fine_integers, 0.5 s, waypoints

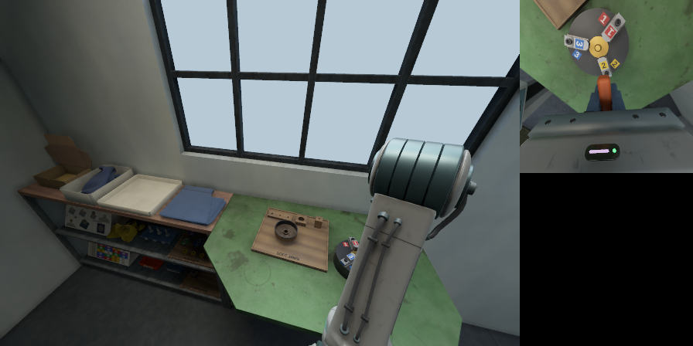R 358 -361 174, 0 -1 -100, 55 -84 1, 15. Base. Camera 12 137 735, 84 -13 -53, -15 -99 0
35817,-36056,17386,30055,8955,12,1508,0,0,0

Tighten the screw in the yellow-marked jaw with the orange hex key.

35883,-36048,17354,19884,24265,70,0,-34,-2,3
